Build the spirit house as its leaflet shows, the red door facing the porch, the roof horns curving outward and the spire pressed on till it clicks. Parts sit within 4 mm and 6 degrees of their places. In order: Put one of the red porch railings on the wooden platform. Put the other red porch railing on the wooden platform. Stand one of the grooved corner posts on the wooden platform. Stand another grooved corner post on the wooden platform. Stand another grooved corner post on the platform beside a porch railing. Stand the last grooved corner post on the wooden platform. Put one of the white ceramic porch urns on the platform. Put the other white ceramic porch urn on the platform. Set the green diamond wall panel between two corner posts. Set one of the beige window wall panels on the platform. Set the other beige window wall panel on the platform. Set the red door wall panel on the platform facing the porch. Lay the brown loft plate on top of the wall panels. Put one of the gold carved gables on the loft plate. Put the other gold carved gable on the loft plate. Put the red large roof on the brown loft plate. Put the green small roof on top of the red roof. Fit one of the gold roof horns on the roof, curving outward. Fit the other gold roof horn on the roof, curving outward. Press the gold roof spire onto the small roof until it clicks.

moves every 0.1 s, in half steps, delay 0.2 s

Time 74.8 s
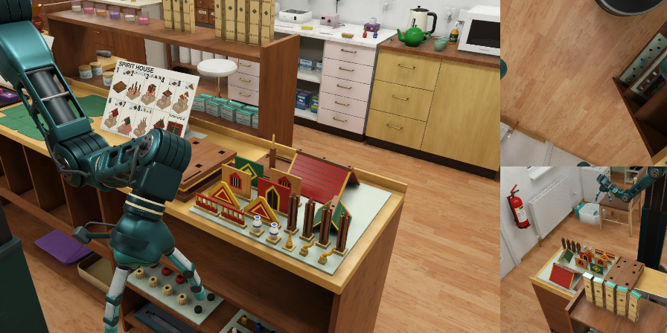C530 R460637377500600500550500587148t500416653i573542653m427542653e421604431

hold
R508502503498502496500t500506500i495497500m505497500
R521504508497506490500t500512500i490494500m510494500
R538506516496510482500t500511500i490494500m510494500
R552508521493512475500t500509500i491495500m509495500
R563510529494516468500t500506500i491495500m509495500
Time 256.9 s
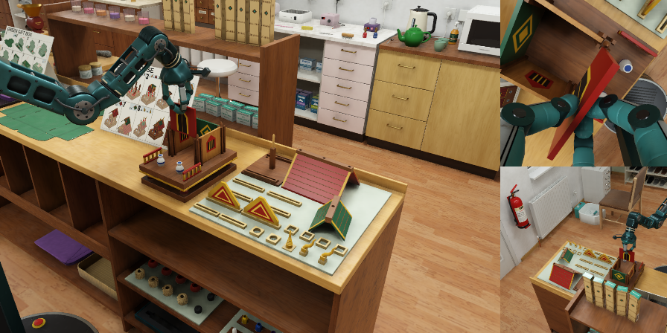C530 R448631563505600504444506418003t500487653i507504650m493504652e388610517

Ri498491497m507489494
Ri498491497m507489494
Ri498491497m507489494
Ri498491497m507489494
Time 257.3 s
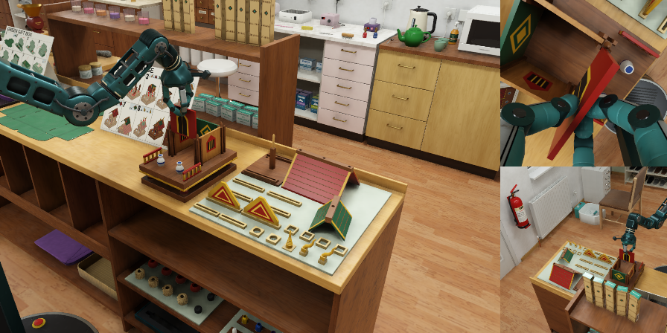C530 R448632563505600503444506418003t500487653i507504650m493504652e387611517

R499502498i498491497m507489494
R499514498i498491497m507489494
R500530500i498491497m507489494
R498544501i498491497m507489494
R497554499501500502500i498491497m507489494
R499556498i498491497m507489494
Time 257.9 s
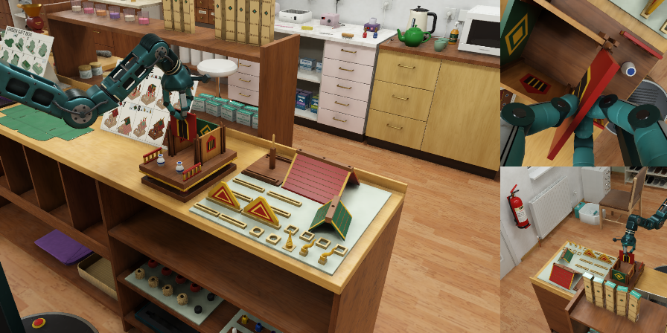C530 R447638563505600503443506418003t500487653i507504650m493504652e386613516

R499556498i498491497m507489494
R500552500i498491497m507489494
R497548499i498491497m507489494
R497534499i498491497m507489494
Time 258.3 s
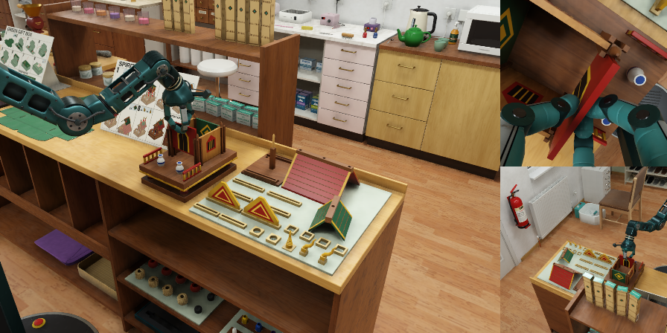C530 R447650563504600504443505418003t500487653i507504650m493504652e383618513

R500520500i498491497m507489494
Ri498491497m507489494
R500500500500502500500i498491497m507489494
Ri498491497m507489494
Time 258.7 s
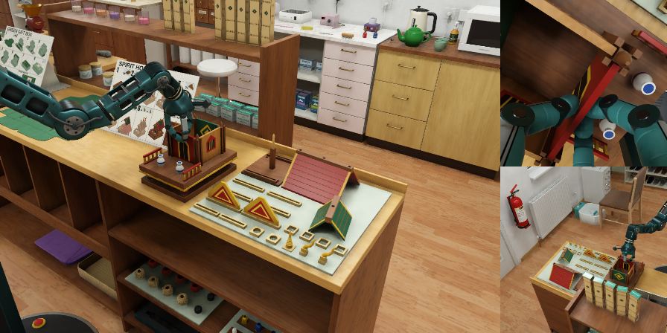C530 R447655563504600504443506418003t500487653i507504650m493504652e381619513

Ri498491497m507489494
Rt500512494i498495498m505493496
Rt500503499i500498500m501498499
Rt500499500i501500500m499500500
Rt500499500i501501500m499501500
Rt500499499i502501500m498501500
Rt500499499i503502500m498501500
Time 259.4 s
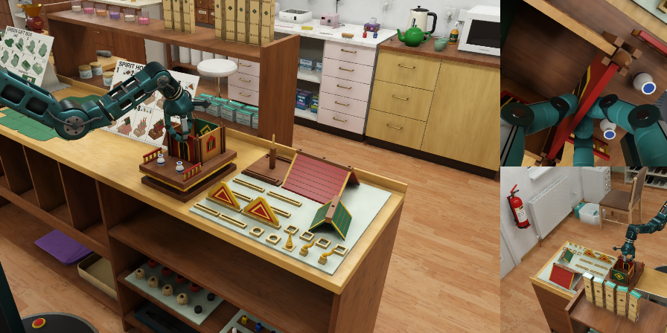C530 R447655563504600504443506418007t500484654i508505650m492505652e381619513

Rt500495499i507504501m492505500
Rt500494499i508505501m491505500
Rt500497500i506503502
hold
R500498500
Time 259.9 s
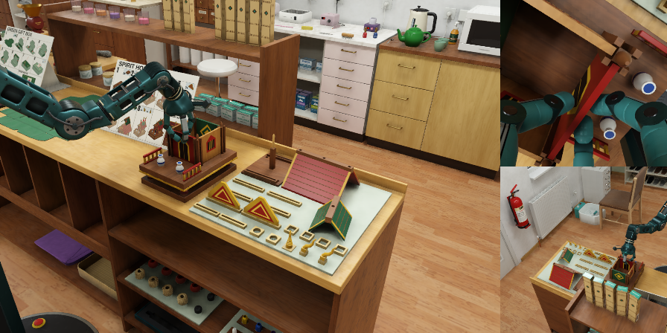C530 R447655563504600504443505418021t500479652i515509651m485509652e381619513

R500488500
R501476502
R501458509
R500442519498498501500
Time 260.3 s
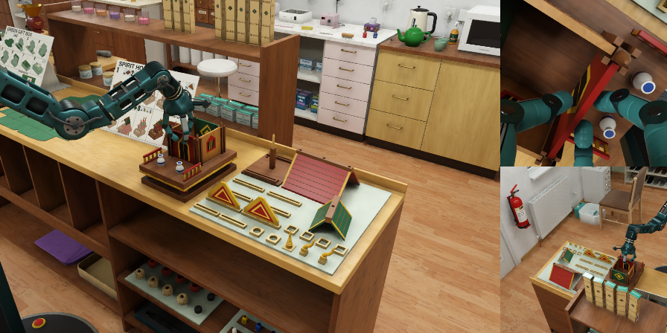C530 R447654563504600504443506418024t500479653i517510653m482510652e382618513

R502430537
R504424554498500504500
R504422562
R504422562497500502500
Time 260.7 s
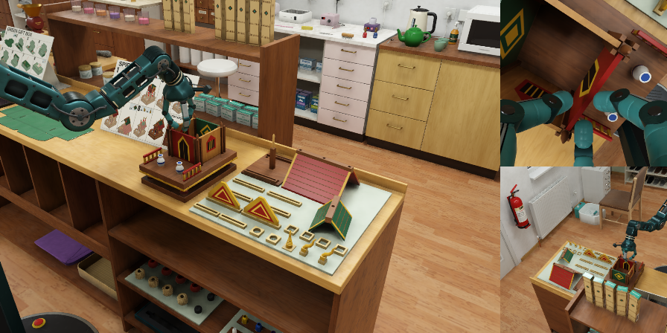C530 R448641568503600503443505418024t500479653i517510653m482510652e387609520

R504424562i501500500
R505424559498500501500
R504428554499500503500
R503432553499498503500
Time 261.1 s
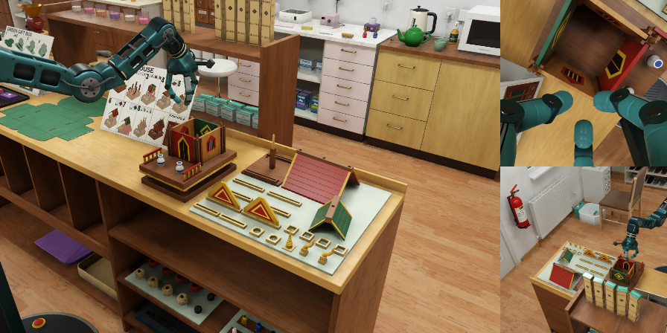C530 R449624582501600501443502418024t500479653i517510653m482510652e391591530

R503446541
R504460531500500500500
R503480515
R501492504
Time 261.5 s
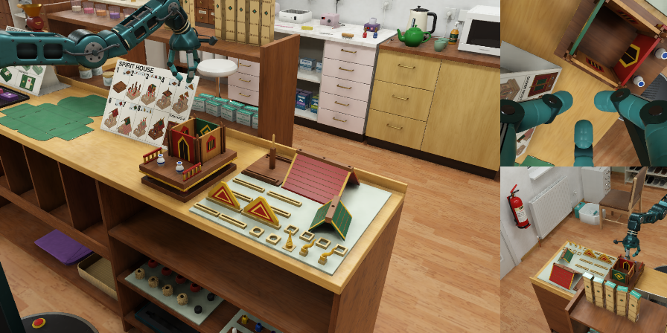C530 R449611592499600500444500417024t500479653i518510653m482510652e393572536

hold
hold
B501500500
B507500500
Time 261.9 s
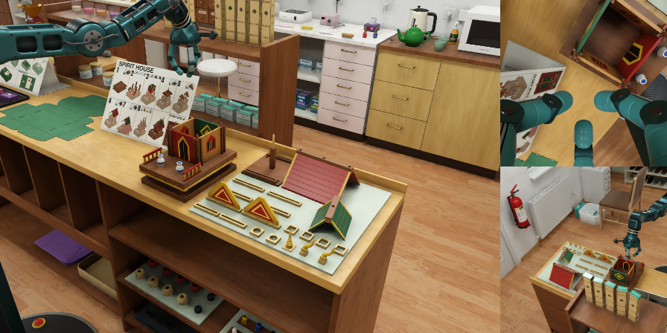C530 R450610593500600500444500417024t500479653i518510653m482510652e392570537

B517500500
B530500504
B541501509
B550501510
